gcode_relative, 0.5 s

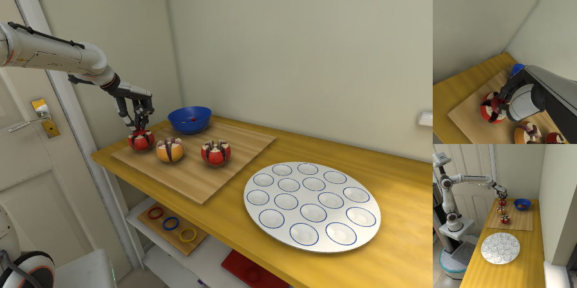R 402 494 120, 0 0 -100, 81 59 0, 10, tips 22 50 177, 34 81 178, 9 82 178, -14 57 94, -30 55 85. Base. Camera 282 -365 452, 41 77 -48, 86 -51 -9

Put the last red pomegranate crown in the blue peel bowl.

G91 G1 X4.1 Y-0.1 Z2.6 A0.0 B0.0 C0.0 S0.0
M100 (thumb) 0.0 3.4 -0.9
M100 (index) -0.5 -2.8 0.0
M100 (middle) 0.0 -1.3 -0.8
M100 (ring) 0.2 -0.9 -7.6
M100 (little) 1.2 1.1 -6.9
